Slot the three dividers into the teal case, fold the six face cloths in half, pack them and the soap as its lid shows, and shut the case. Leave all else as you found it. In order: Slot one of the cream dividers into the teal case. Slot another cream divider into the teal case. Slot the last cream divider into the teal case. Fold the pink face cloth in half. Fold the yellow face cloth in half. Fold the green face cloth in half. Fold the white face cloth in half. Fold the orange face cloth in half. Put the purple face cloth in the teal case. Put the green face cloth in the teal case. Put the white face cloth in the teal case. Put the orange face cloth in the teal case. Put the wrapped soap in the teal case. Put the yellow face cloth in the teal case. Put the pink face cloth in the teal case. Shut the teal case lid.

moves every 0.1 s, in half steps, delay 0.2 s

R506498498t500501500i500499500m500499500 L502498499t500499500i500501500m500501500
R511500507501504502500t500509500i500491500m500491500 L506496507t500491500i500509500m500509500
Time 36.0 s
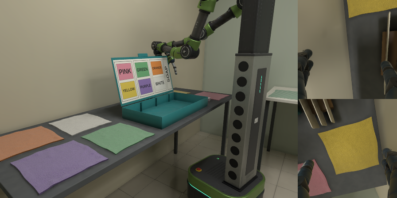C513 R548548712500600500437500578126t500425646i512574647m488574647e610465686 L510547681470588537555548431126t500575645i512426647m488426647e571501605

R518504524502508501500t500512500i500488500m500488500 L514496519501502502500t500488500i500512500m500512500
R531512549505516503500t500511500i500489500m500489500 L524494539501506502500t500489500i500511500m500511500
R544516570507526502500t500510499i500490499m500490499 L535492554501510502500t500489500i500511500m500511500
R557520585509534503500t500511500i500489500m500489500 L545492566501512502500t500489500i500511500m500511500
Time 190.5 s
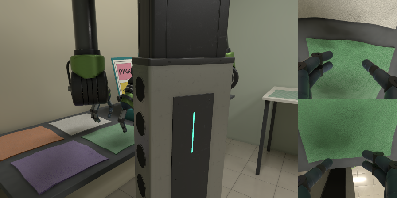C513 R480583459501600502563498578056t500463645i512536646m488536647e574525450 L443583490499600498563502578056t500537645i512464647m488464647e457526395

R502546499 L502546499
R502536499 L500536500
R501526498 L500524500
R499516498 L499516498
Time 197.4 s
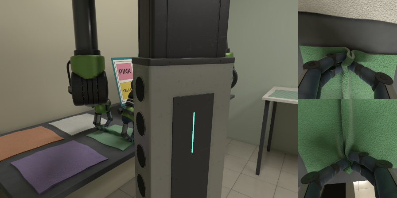C513 R480595459501600502563498577001t500493641i512510644m488512645e573525450 L443595490498600498563502578000t500506641i512491644m488491644e457526396

R501470498t500520489 L500468500
R501462498m500479491 L502462499
R502456499 L502456499
R504448501m500479490 L502450501
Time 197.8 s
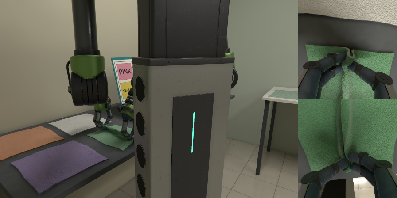C513 R480592459501600502563498577001t500493641i512509644m488511645e573525450 L442592490499600499563502578000t500506641i512491644m488491644e457526395

R506444505t500521488i500483492 L503444503
R509440508 L509440508
R512442513 L512440513
R515442516 L516440518
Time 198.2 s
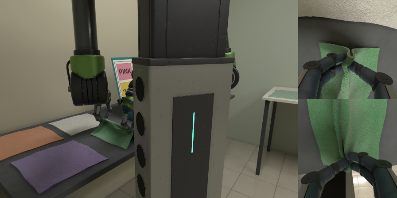C513 R481581459501600502563498578001t500492641i512509644m488511645e574525449 L443582491498600499563502578000t500506641i512491644m488491644e457526395

R518444520 L516442520
R519444522 L519444523
R521446523 L520444525
R522446525 L522446525
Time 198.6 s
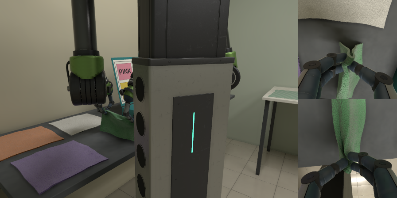C513 R483571463501600502563498577000t500492641i512509644m488511645e575524447 L446571494498600499563502578000t500506641i512491644m488491644e455526398

R522450525 L522448525
R519458522 L518456520
R515468514 L513466515
R509480508 L509480508
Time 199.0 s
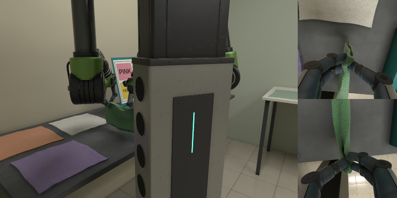C513 R487563467501600501563498577000t500492641i512509644m488511645e575524445 L450563499498600499563502578000t500506641i512491644m488491644e454527403

hold
hold
hold
hold
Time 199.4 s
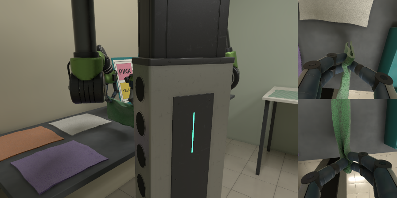C513 R488560469501600502563498577000t500492641i512509644m488511645e574524445 L451560500498600498563502578000t500506641i512491644m488491644e453527405

R501500498
R501500496 L498500499
hold
hold
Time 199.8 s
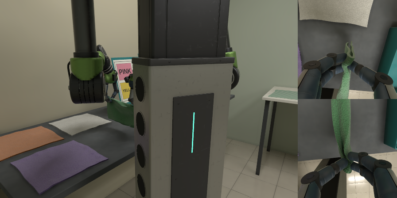C513 R488560468501600502563498577000t500492641i512509644m488511645e574524445 L450560500498600498563502578000t500506641i512491644m488491644e453527405

L499500498
hold
hold
hold
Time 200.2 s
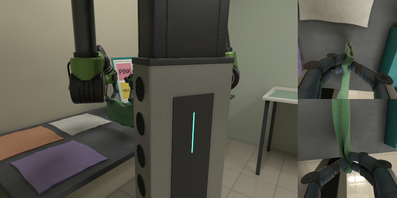C513 R488560468501600502563498577001t500492641i512509644m488511645e574524445 L450560500499600498563502578000t500506641i512492644m488491644e453527405

hold
hold
hold
hold
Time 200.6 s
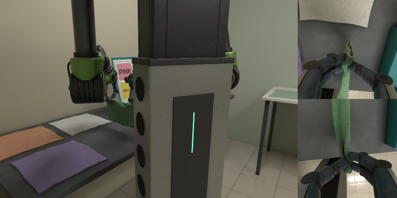C513 R488560468501600502563498577001t500492641i512509644m488511645e574524445 L450561500498600498563502578000t500506641i512492644m488491644e453527405

hold
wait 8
R499508498 L499506498
R499518496 L499516496
R498530494 L496530495
